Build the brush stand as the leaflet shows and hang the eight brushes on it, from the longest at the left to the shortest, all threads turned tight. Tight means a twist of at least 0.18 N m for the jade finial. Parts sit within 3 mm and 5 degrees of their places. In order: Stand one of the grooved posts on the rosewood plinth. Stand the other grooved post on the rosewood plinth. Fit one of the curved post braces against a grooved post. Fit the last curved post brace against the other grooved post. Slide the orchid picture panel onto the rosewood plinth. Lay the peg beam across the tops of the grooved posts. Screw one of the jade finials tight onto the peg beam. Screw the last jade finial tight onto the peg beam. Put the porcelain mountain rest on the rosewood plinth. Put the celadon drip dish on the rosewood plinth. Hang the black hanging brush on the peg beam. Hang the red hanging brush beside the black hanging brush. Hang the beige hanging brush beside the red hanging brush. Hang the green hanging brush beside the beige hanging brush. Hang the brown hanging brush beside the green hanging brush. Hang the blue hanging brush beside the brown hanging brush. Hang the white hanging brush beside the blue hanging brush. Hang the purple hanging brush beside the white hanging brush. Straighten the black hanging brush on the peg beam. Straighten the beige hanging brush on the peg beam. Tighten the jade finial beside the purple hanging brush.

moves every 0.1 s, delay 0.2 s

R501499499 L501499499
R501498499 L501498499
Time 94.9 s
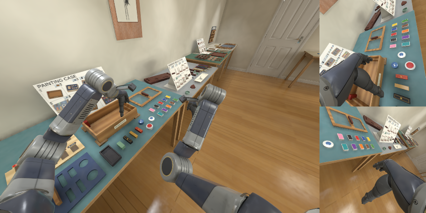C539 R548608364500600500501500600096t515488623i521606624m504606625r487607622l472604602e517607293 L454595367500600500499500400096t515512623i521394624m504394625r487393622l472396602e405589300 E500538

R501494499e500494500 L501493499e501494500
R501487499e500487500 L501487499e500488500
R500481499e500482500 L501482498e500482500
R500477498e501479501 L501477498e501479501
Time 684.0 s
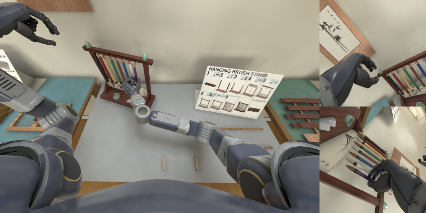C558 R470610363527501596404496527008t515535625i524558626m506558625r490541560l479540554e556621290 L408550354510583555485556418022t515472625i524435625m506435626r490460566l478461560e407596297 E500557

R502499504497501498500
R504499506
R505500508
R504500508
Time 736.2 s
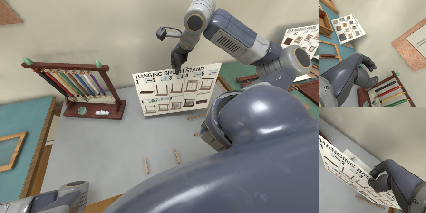C558 R520588352506597475479526594000t516539623i523553624m507551625r490543556l478542550e595555320 L342587280518503598598497482021t515471624i524435625m506435625r490459566l479461560e423629234 E470557

R457498468500497500500e457493529
R457499468499497500500e450498529
R457499469e448496525
R457499469500498500500e447489519
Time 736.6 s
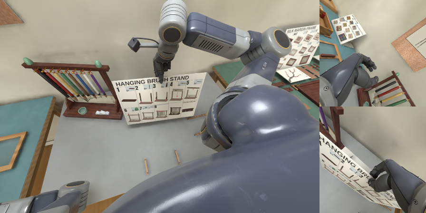C558 R499588337508597475475526593000t516539623i523553624m507551625r490543556l478542550e575550336 L342587280518503598598497482021t515471624i524435625m506435625r490459566l479461560e423629234 E470557

R457498468500497500500e447481512
R457498468500497501500e447477505
R457499468500497501500t500513495i498494497e447479501
R457499468e445485498
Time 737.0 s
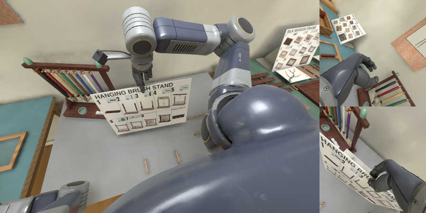C558 R482588325509597475472526592000t516539623i523553624m507551625r490543556l478542550e557545341 L342588280518503598598497482021t515471624i524435625m506435625r490459566l479461560e423629233 E470557

R457499469500498500500e443490494
R458499469e445495491
R458499469500499501500e447497487
R458499468e449498483
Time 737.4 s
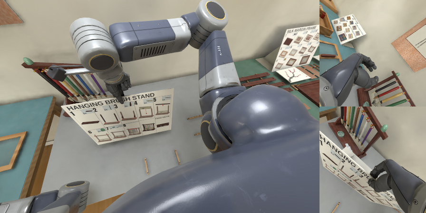C558 R462589312510597476469526591000t516539623i522553624m507551625r490543556l478542550e533537341 L342587280518503598598497482021t515471624i524435625m506435625r490459566l479461560e423629234 E470557

R458498468500499501500e451499479
R459499469e454501476
R461500471e459502475
R465501474e464503475
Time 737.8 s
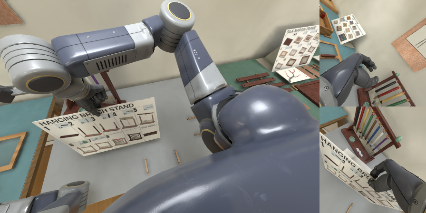C558 R443589299510597476467526591000t516539623i522553624m507551625r490543556l478542550e509536333 L342588280518503598598497482021t515471624i524435625m506435625r490459566l479461560e423629234 E470557

R473504480e473505480
R482507486e482506486 L502499500
R491510492e490507493
R498512497e496508499
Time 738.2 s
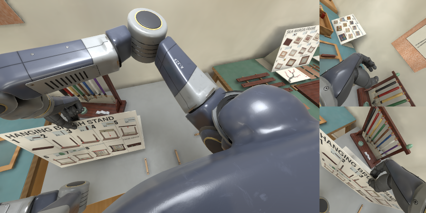C558 R426591287510597476467526591000t516539623i522553624m507551625r490543556l478542550e492539322 L342588280518503598598497482021t515471624i524435625m506435625r490459566l479461560e424629234 E470557

R501513499e498508501
R502512500e499506501
R502510499500499500500e499505501
R502508499t499512496i500494498m498492496e499504501
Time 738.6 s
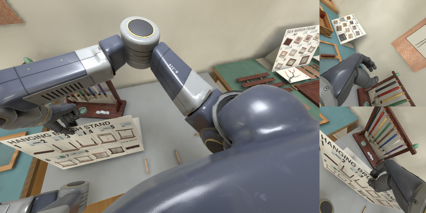C558 R424596286510597476467526591000t516539623i522553624m507551625r490543556l478542550e490541321 L342588280518503598598497482021t515471624i524435625m506435625r490459566l479461560e424629234 E470557

hold
R501500500
hold
hold
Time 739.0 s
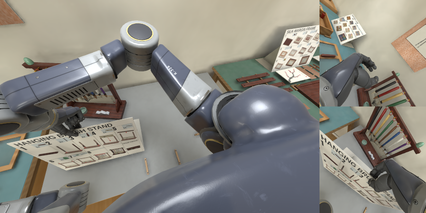C558 R424600285510597476466526590000t516538624i523553624m506551625r490543556l478542550e490543322 L342588280518503598598498482021t515471624i524435625m506435625r490459566l479461560e424629234 E470557

hold
hold
R503498500
hold
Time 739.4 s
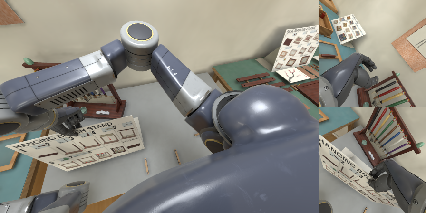C558 R424600286510597476466526590000t516538624i523553624m506551625r490543556l478542550e490543322 L342588280518503598598497482021t515471624i524435625m506435625r490459566l479461560e424629234 E470557

hold
hold
R501500500
R501502500500501500500
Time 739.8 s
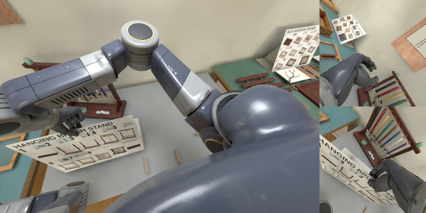C558 R424600286510597476466526590000t516538624i523553624m506551625r490543556l478542550e490543322 L342588280518503598598497482021t515471624i524435625m506435625r490459566l479461560e424629234 E470557

R501504500
R501505500
R501505502499501500500
R500504503
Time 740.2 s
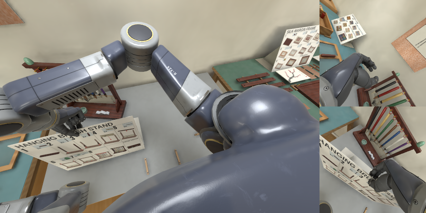C558 R424601286510597476467526591000t516538624i523553624m506551625r490543556l478542550e490544322 L342588280518503598598497482021t515471624i524435625m506435625r490459566l479461560e424629234 E470557

R500504506498500500500
R499505509496499499500
R499506511495500498500
R499506511495500499500
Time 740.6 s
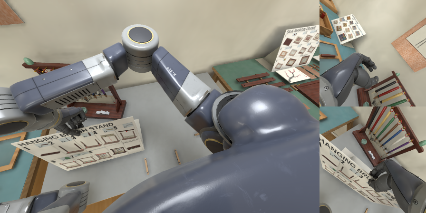C558 R423603288510596473468528590000t515538624i523552624m506551625r490543556l478542550e491546324 L342588280518503598598498482021t515471624i524435625m506435625r490459566l479461560e424629234 E470557

R499506510495500499500
R499506510495500498500
R499507510495500498500e504504504
R499507509495500499500
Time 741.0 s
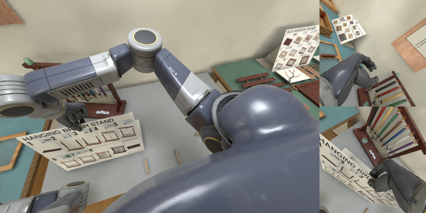C558 R422605293511593466469535588000t515538624i523552624m506551625r490543556l478542550e493549326 L342588280518503598598497482021t515471624i524435625m506435625r490459566l479461560e424629234 E470557

R499507508495499499500
R499507508495499499500
R499507508495500499500
R500507507496500499500
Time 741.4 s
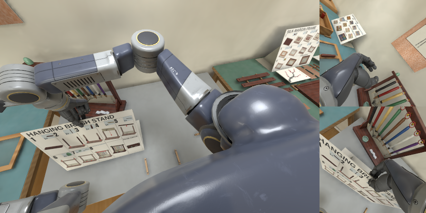C558 R421607298513591460469542585000t515538624i523552624m506550625r490543556l478542550e495550328 L342588280518503598598497482021t515471624i524435625m506435625r490459566l479461560e423629234 E470557

R500507507496500498500
R500507507496500498500
R500506506496500499500
R500504505497500500500
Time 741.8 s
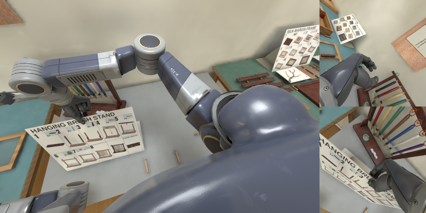C558 R420609302515588455470548583000t515538624i523552624m506551625r490543556l478542550e495553329 L342588280518503598598497482021t515471624i524435625m506435625r490459566l479461560e423629234 E470557

Rt500514495m500494497
R501502503500500500500
hold
hold
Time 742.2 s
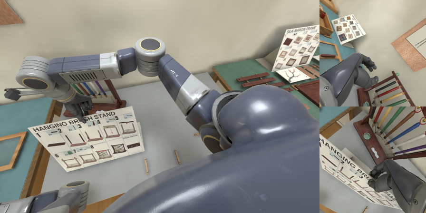C558 R419610304515586451470551580000t515537624i523551624m506549624r490543556l478542550e495555330 L342587280518503598598498482021t515471624i524435625m506435625r490459566l479461560e423629234 E470557

R501499500500500500500
hold
hold
hold
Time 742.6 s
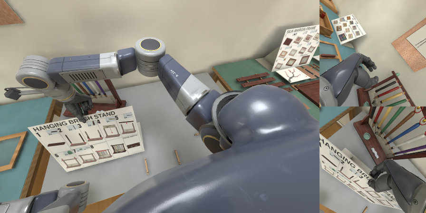C558 R419610304516586451470552580000t515537624i523552624m507550625r490543556l478542550e495555329 L342588280518503598598497482021t515471624i524435625m506435625r490459566l479461560e423629234 E470557

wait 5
Rt500511496i499496498m499496497
Rt500504499i500499499m500499499
Rt500499500i500501500m500501500
Rt500498500i500502500m500502500
Rt500497500i500503500m500503500
Rt500496500i500504500m500504500
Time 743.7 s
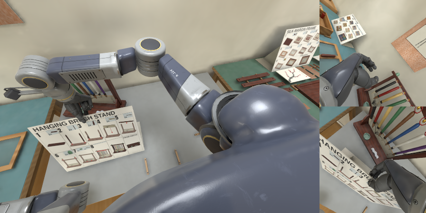C558 R419610304516586451470552580001t516536624i524553624m507552625r490543556l478542550e496555329 L342588280518503598598497482021t515471624i524435625m506435625r490459566l479461560e423629234 E470557

Rt500493500i500507501m500510500r500498504l500498504
Rt500496500i500506501r500499503l500499503
Ri500505501r500498506l501498505
Rr500499504l501499503
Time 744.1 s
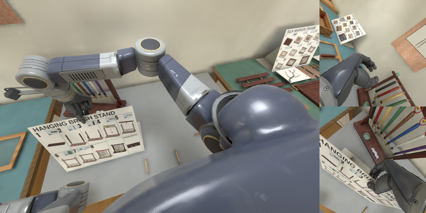C558 R419610304516586451470552580014t516530624i523559624m506559625r490542558l478540553e496555329 L342588280518503598598497482021t515471624i524435625m506435625r490459566l479461560e424629234 E470557

Rt499497500i500506500m500505500r500500504
R501496502t499492500i500509500m500509500r500500502l500500502
R500492506r500500502
R499486509t500495500r500500502l500500502
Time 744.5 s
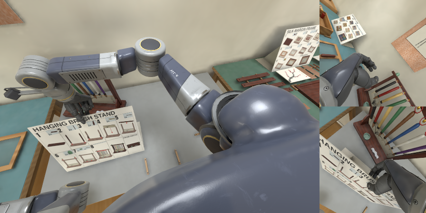C558 R419610304516586451470552580022t515528624i524565625m506565625r490541563l479539556e496555329 L342588280518503598598497482021t515471624i524435625m506435625r490459566l479461560e424629234 E470557

R498481510t500497500i500503500m500503500r500500502
R499479508t500494500i500506500m500506500r500499501l501500502
R503479505r500499501
R508483498
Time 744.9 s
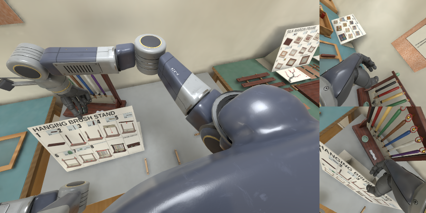C558 R418603308516586451470552580036t515521624i524572625m506573625r490541565l478539559e496552329 L342588280518503598598497482021t515471624i524435625m506435625r490459566l479461560e424629234 E470557

R513488491
R518494484e508494505
R520498480e510495506
R518499481
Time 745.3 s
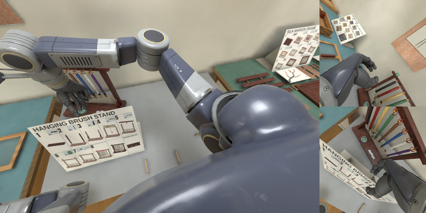C558 R422597306515586451470551580045t514517624i524577625m506577625r490540566l479539560e497549330 L342588280518503598598497482021t515471624i524435625m506435625r490459566l479461560e424629234 E470557

R514499484
R509500492
R504500497
hold
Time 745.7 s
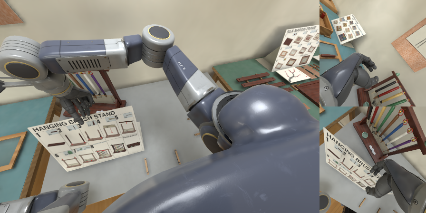C558 R428597299515586451470551580045t514517624i524577625m506577625r490540566l479539560e501548332 L342587280518503598598498482021t515471624i524435625m506435625r490459566l479461560e423629234 E470557

R501499499
R502498499
R508493498
R514488498
R519483497
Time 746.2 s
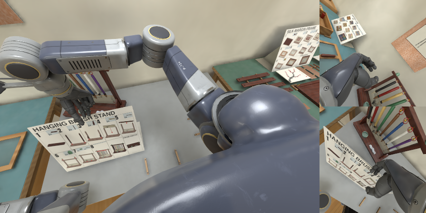C558 R428597298516586451470552580045t514517624i524577625m506577625r490540566l479539560e501548332 L342588280518503598598497482021t515471624i524435625m506435625r490459566l479461560e423629234 E470557

R523480496
R524479495e515487505
R524479495
R520482495
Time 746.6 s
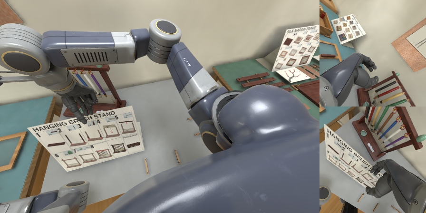C558 R436590297515586451470551580045t514517624i524577625m506577625r490540566l479539560e506545334 L342588280518503598598497482021t515471624i524435625m506435625r490459566l479461560e423629234 E470557

R516486497
R510492498
R504497499
hold
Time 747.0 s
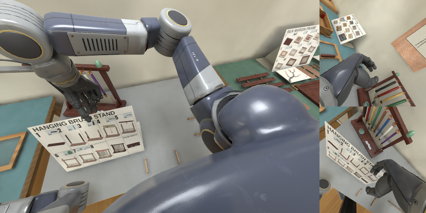C558 R444582295515586451470551580045t514517624i524577625m506577625r490540566l479539560e511540336 L342587280518503598598497482021t515471624i524435625m506435625r490459566l479461560e423629234 E470557

hold
hold
hold
hold
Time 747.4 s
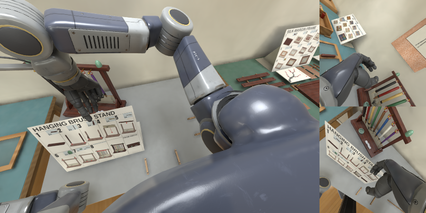C558 R444582295516586451470552580045t514517624i524577625m506577625r490540566l479539560e512540336 L342588280518503598598497482021t515471624i524435625m506435625r490459566l479461560e423629234 E470557

hold
hold
hold
hold
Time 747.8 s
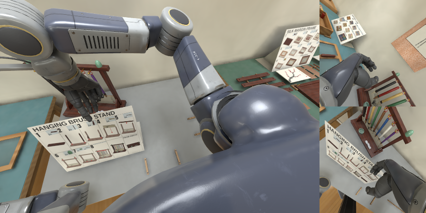C558 R444582295516586451470552580045t514517624i524577625m506577625r490540566l479539560e512540336 L342587280518503598598497482021t515471624i524435625m506435625r490459566l479461560e423629234 E470557

hold
hold
hold
hold
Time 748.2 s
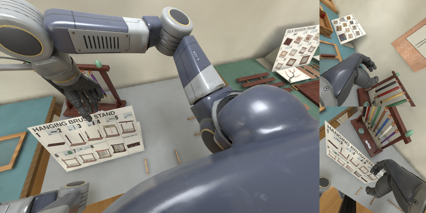C558 R444582295516586451470552580045t514517624i524577625m506577625r490540566l479539560e512540336 L342587280518503598598497482021t515471624i524435625m506435625r490459566l479461560e423629234 E470557

done
